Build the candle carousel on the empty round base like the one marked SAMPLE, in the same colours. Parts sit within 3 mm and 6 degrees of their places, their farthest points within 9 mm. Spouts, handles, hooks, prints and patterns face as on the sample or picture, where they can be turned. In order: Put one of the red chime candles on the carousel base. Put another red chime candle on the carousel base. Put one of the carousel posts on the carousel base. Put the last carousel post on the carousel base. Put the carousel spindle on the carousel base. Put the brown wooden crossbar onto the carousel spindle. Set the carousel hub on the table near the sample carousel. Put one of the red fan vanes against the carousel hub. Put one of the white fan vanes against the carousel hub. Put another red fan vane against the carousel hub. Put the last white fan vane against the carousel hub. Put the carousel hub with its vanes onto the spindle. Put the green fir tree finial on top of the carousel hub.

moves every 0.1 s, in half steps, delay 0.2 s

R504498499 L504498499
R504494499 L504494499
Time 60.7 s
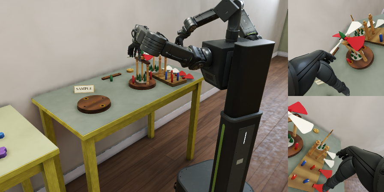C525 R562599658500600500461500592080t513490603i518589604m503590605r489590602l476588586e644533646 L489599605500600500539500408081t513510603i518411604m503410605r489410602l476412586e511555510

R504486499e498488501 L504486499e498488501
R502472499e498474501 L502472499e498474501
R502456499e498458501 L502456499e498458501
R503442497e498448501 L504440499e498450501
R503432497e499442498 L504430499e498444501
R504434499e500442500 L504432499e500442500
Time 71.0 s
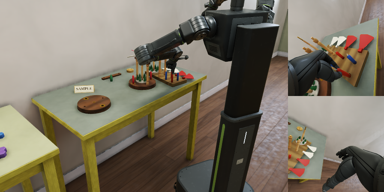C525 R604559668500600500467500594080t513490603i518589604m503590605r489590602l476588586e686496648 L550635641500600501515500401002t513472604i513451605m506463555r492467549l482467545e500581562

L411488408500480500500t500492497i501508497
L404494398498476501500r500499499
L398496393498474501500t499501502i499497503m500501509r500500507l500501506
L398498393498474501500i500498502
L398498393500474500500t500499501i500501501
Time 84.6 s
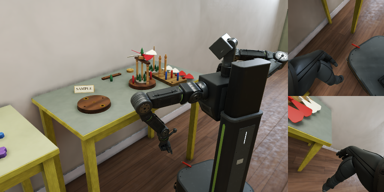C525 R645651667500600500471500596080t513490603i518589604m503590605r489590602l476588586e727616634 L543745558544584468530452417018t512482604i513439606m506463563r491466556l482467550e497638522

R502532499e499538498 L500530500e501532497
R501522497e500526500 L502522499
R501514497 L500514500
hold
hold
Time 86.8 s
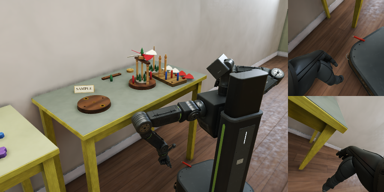C525 R645681667500600500471500596080t513490603i518589604m503590605r489590602l476588586e727646634 L542774557544584468530452418018t512482604i513439606m506463563r491466556l482467550e497667522

R499552498e500554500 L500552500e500554500
R501556497e500556500 L501556497e500556500
R502550499e500554500 L501552497e500552500
R502550499e500552500 L502550499e500550500
R502550499e500550500 L500550500e500550500
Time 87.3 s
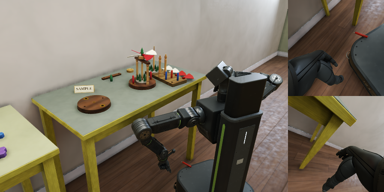C525 R645691667500600500471500596080t513490603i518589604m503590605r489590602l476588586e727656634 L542785557544584468530452418018t512482604i513439606m506463563r491466556l482467550e497678522

R501546497e500548500 L500546500e500548500
R499544498e499546498 L500544500e499546498
R500538500e499546498 L500538500e501540496
R500528500e499534498 L500528500
hold
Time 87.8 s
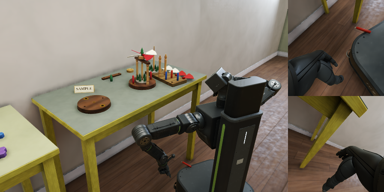C525 R645701667500600500471500596080t513490603i518589604m503590605r489590602l476588586e727666633 L542795557544584468530452418018t512482604i513439606m506463563r491466556l482467550e497688522

hold
hold
hold
L512502505504504499500
L524502511505510496500
L545504524510520491500
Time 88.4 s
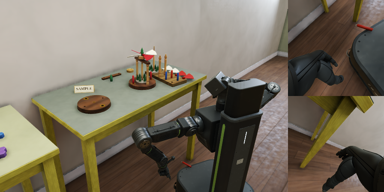C525 R645704667500600500471500596080t513490603i518589604m503590605r489590602l476588586e727669633 L543797557544584468530452417018t512482604i513439606m506463563r491466556l482467550e497690522

L563504535513528488500
L577504545516534485500
L583502552517536482500
L582498556516538478500
L577496558516538476500t500498500i500503499
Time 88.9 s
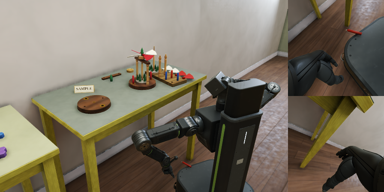C525 R645704667500600500471500596080t513490603i518589604m503590605r489590602l476588586e727668633 L553798563545583467513457410018t512482604i513439606m506463563r491466556l482467550e497699525

L571494562515538474500t500497500i500505499m500500499
L566494563515538472500t501492499i501509498m500500498r500500498l501500499
L560494565512538471500t500499500i500501500m499500500r501500500l500500501
L552492568511536469500t500495499i500504499m499500500r500500499l501500500
L544490568509536468500t499502501i499497501m500500501r500500501l500500501
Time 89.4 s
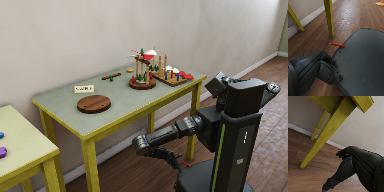C525 R645704667500600500471500596080t513490603i518589604m503590605r489590602l476588586e727668633 L568797575549579463482467407010t513477604i513446604m506463561r491466555l482467549e496712533

L536488570506534467500t500502501
L527488573504532465500
L521488575503530463500
L512490578500528460500
L506494580498526459500
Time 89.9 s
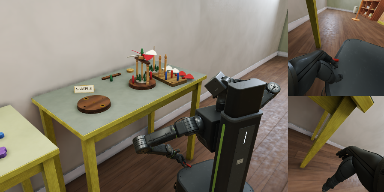C525 R645704667500600500471500596080t513490603i518589604m503590605r489590602l476588586e727669633 L576795589556569453454478414013t513479605i513443605m505464562r492466556l482467550e497720549

L495500579495524456500
L486510578493520456500
L476526572488514455500e550566573
L471542563485508459500
L471556549484504463500
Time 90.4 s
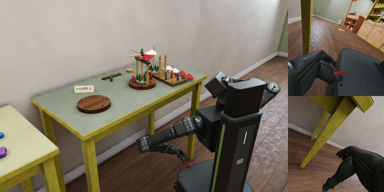C525 R645704667500600500471500596080t513490603i518589604m503590605r489590602l476588586e727669633 L576795604563549440435492424013t513479605i513443605m505464562r492466556l482467550e504733562

L475562535487500471500
L483556520490498480500
L488544510492496488500
L494528502
hold
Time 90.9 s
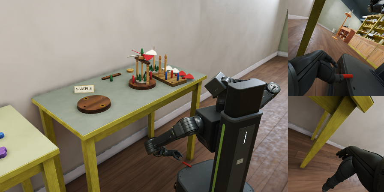C525 R645704667500600500471500596080t513490603i518589604m503590605r489590602l476588586e727669633 L571805613571528435433500426013t513479605i513443605m505464562r492466556l482467550e517745573

L499506498500500500500
hold
hold
hold
L505504496504506505500
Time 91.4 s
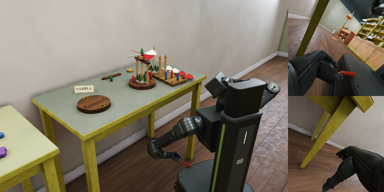C525 R645704667500600500471500596080t513490603i518589604m503590605r489590602l476588586e727669633 L571808613572526436433500425013t513479605i513443605m505464562r492466556l482467550e518746574

L511510495507510508500
L519510488509512510500
L524508484509510508500
L525504480
L521504481
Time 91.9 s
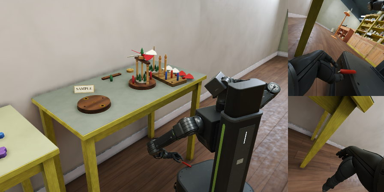C525 R645704667500600500471500596080t513490603i518589604m503590605r489590602l476588586e727669633 L573809612567531433429500429013t513479605i513443605m505464562r492466556l482467550e518746574

hold
L508500493
hold
hold
hold
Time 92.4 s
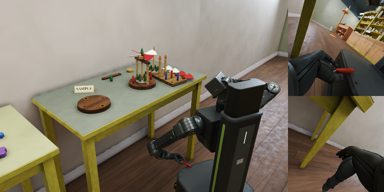C525 R645704667500600500471500596080t513490603i518589604m503590605r489590602l476588586e727669633 L576810609566533433429500430013t513479605i513443605m505464562r492466556l482467550e518746572

Lt500497500i500503500
Lt500494499
Lt500490498i501507499m500500498r500500498l500500498
Lt500499500i500501500m499500500r500500499l501500500
Lt500503500m500500501r500500501
Lr500500501l500500501
Lt500502500
